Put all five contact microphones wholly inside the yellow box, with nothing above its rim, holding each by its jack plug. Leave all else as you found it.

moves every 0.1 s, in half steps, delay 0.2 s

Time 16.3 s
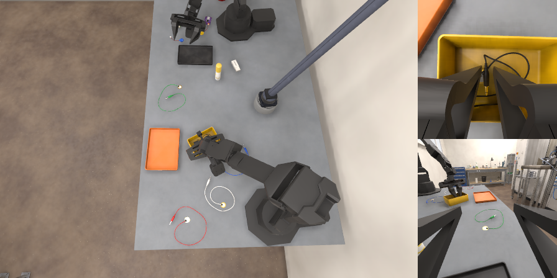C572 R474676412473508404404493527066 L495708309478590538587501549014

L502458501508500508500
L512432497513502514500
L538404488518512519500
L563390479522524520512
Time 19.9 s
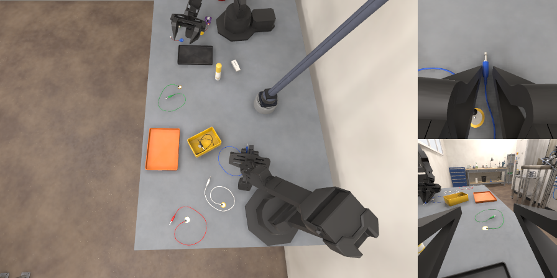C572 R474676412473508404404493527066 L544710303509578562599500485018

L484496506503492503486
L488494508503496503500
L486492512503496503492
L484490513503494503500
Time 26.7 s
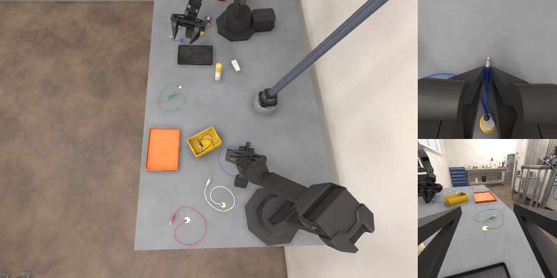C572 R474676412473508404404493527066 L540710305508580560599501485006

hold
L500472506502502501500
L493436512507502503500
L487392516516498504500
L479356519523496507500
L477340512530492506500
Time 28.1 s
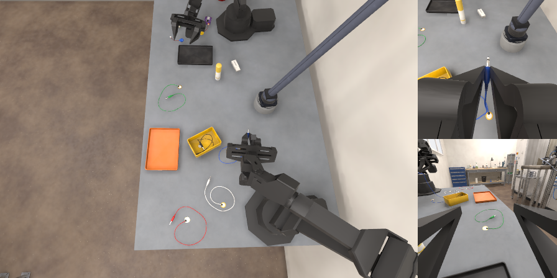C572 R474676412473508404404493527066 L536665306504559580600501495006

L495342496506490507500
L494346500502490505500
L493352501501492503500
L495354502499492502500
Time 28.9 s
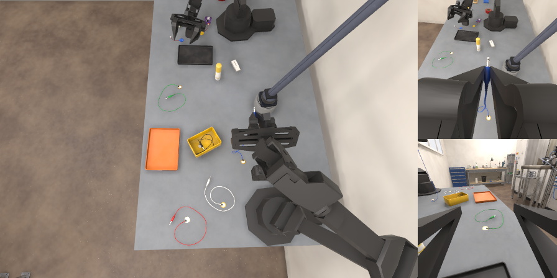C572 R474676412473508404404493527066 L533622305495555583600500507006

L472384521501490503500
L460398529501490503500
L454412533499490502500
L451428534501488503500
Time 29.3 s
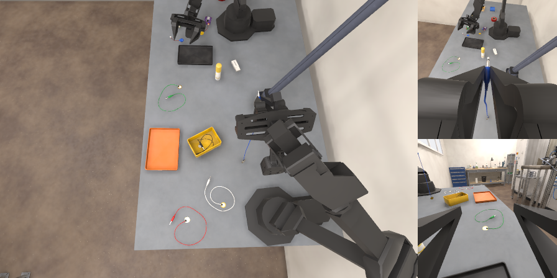C572 R474676412473508404404493527066 L531603306490555583599500512006

L451446534501488503500
L449464533503488503500
L449476533502488501500
L447484534504488502500
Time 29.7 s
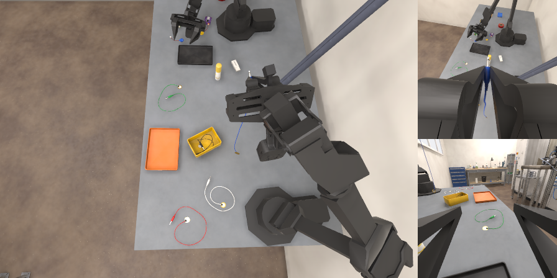C572 R474676412473508404404493527066 L524592311484556582598500519006

L448486535504488502500
L448488535503488503500
L450488535503488503500
L450488535503488503500
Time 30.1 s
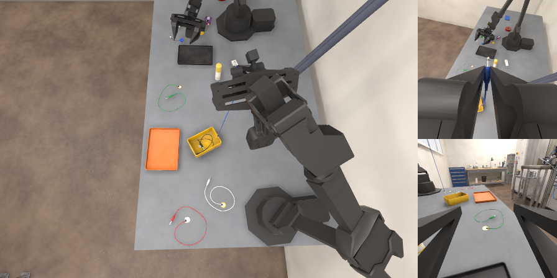C572 R474676412473508404404493527066 L516591316479556580597500525006

L451488534504488502500
L460488527504490502500
L473488519
hold
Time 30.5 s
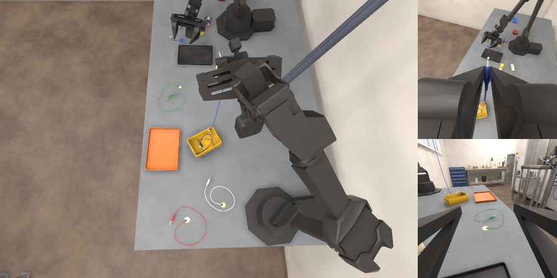C572 R474676412473508404404493527066 L509590321474556579595500531006

hold
hold
hold
hold
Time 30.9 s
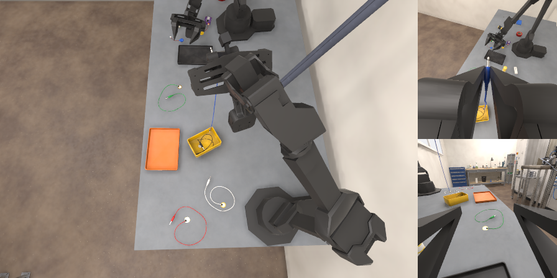C572 R474676412473508404404493527066 L505591323472556578594500534006

hold
hold
hold
hold
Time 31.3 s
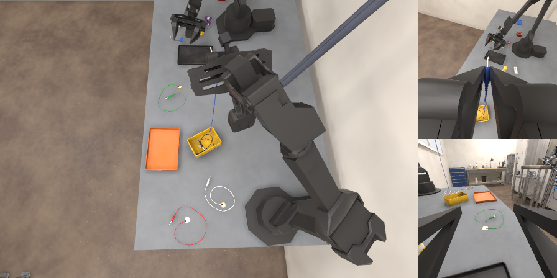C572 R474676412473508404404493527066 L505591323472556578594500534006

hold
hold
hold
hold
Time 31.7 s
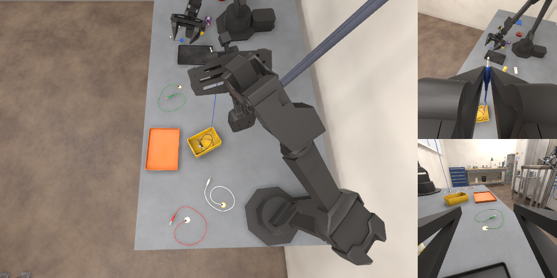C572 R474676412473508404404493527066 L505591323472556578594500534006

hold
hold
hold
hold
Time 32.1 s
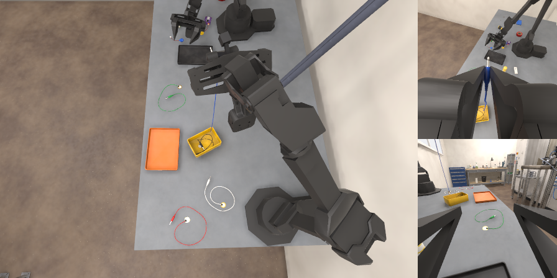C572 R474676412473508404404493527066 L505591323472556578594500534006

hold
hold
hold
hold
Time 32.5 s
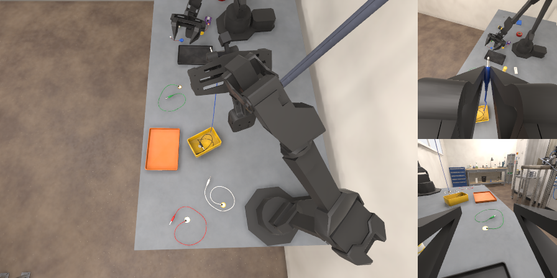C572 R474676412473508404404493527066 L505590323472556578594500534006

hold
L490504504500498500500
L478516506
L474520495501498503500
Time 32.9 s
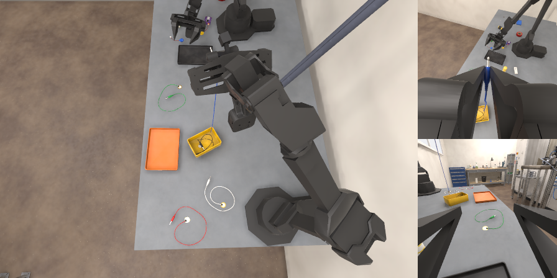C572 R474676412473508404404493527066 L505590323472556578594500534006

L469522480505498504500
L458534465507498505500
L446544453
L427554452505498504500
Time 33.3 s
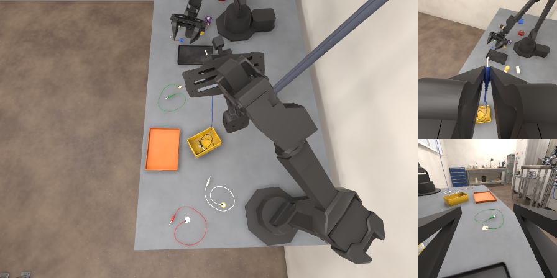C572 R474676412473508404404493527066 L501594324472556578594500534006

L409560457504496502500
L409558464
L416560469
L457546462504498502500
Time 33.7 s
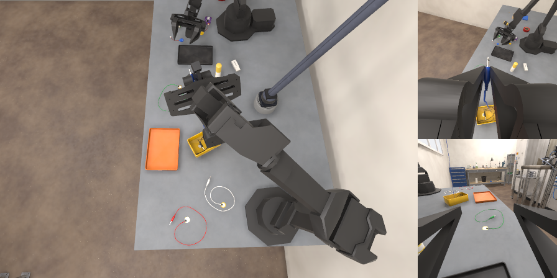C572 R474676412473508404404493527066 L491604318471555578594502534006

L503532458505498504500
L541528470507500505500
L570514484506502507500
L582508511
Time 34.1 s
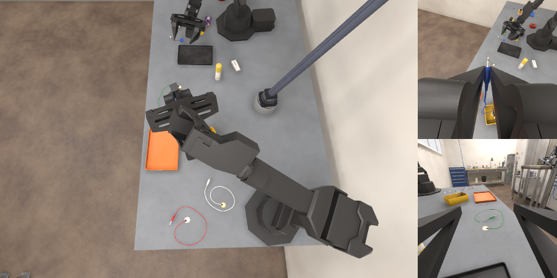C572 R474676412473508404404493527066 L481615313471556578594500535006

L583508535504504506500
L582516548504504506500
L582524552504506506500
L587536550504510506500
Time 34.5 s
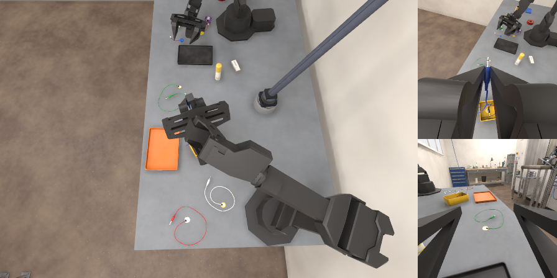C572 R474676412473508404404493527066 L490620313471555578594500534006

L593546546505514504500
L595554542505516504500
L592562539505520504500
L578574535503522503500
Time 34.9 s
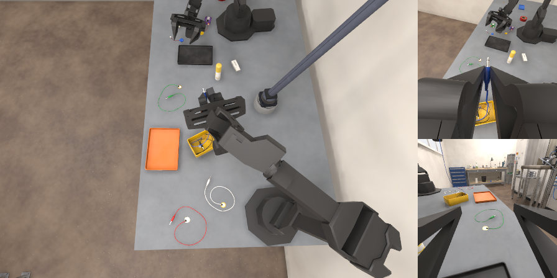C572 R474676412473508404404493527066 L501629322475556579595500530006

L557584529500522500500
L528574512501520498500
L496564494501516498500
L461548479503514499500
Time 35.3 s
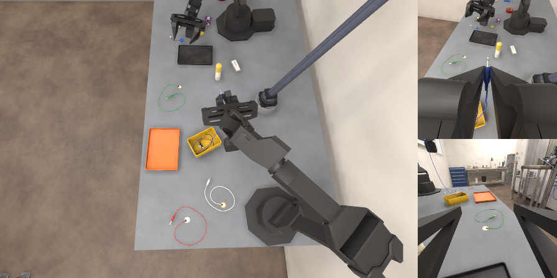C572 R474676412473508404404493527066 L513642327484556581598501519006

L433532468504512500500
L415530460504512500500
L405534458504514500500
L403536461499516502500
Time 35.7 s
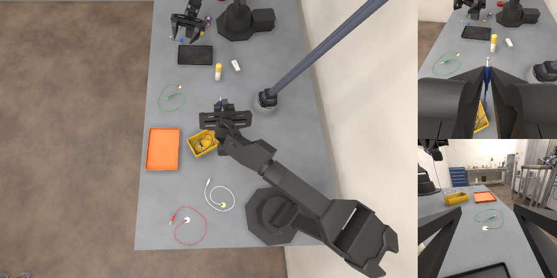C572 R474676412473508404404493527066 L511651326491556582600502509006

L410542466493518501500
L426544471488516502500
L441546475484516502500
L462544482483516504500
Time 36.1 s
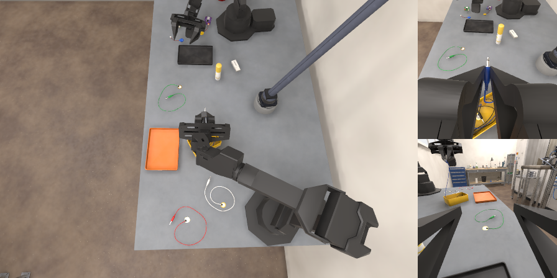C572 R474676412473508404404493527066 L497658319499557582600502500006

L482542492483514504500
L497542503483514504500
L505544513481512505500
L513548525480514507500
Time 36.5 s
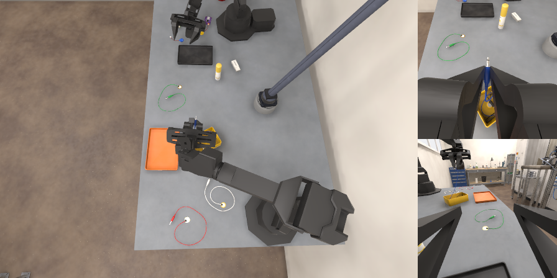C572 R474676412473508404404493527066 L491666316505564576600502492006

L516554533478514506500
L519560536475516507500
L520568535474516506500
L524578521471514507500
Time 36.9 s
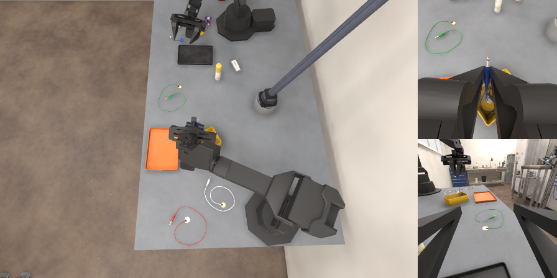C572 R474676412473508404404493527066 L493675318509573568599502485006

L531584504471510507500
L541566485472508510500
L551554467471504512500
L542568468470502509500
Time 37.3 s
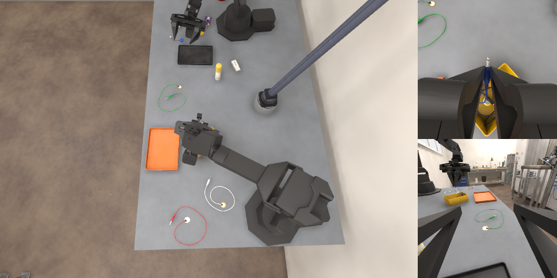C572 R474676412473508404404493527066 L497687321512583555597501477006

L525582478473502508500
L508572490480500507500
L504562495486500503500
L503538497
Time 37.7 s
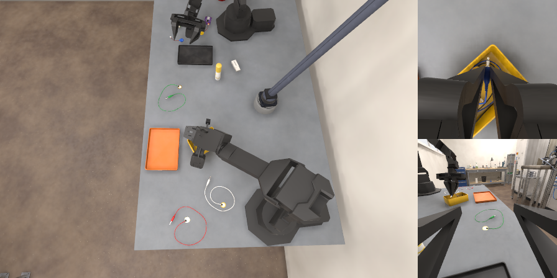C572 R474676412473508404404493527066 L503699317510591541597501475006

hold
L500506500
hold
L500500500500500500510
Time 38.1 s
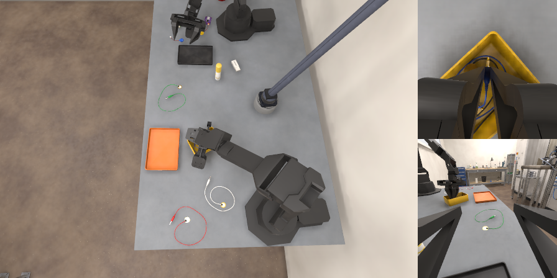C572 R474676412473508404404493527066 L504707316509593535597500475006

L500500500500500500508
hold
L499498502
hold
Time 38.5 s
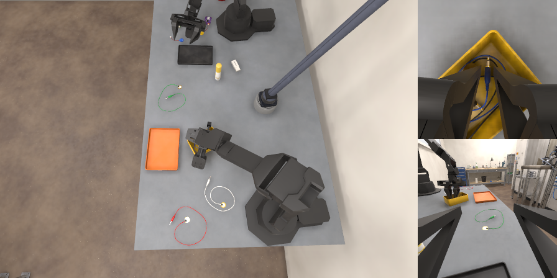C572 R474676412473508404404493527066 L504707316509593535597500475015

hold
hold
hold
L493460495503498503500
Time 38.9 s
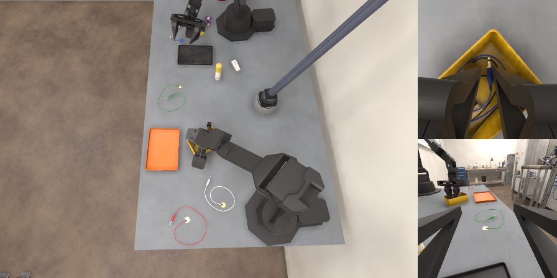C572 R474676412473508404404493527066 L504707316509593535597500475014

L487424484508496506500
L484400467520500504500
L482390451536506502503
L488410441545508497500
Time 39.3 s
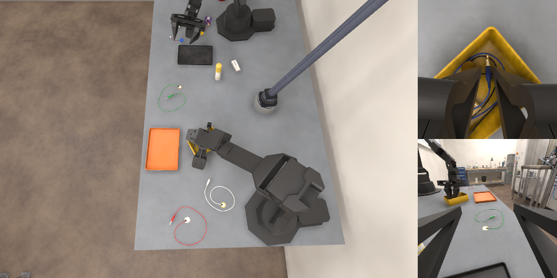C572 R474676412473508404404493527066 L504706315510594534597498475014

L492430438548506494503
L494450441550502491500
L498464443549502486506
L496468442550500484500
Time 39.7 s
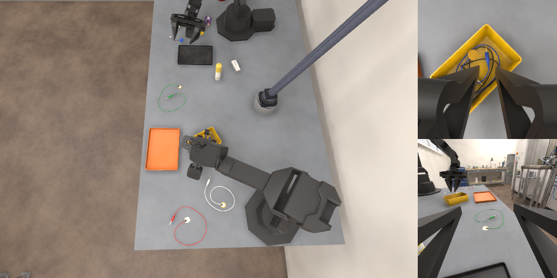C572 R474676412473508404404493527066 L502695307514586550596501471020

L492468436550500484509
L490472422549498486500
L488474404544498488503
L484470385528498496500
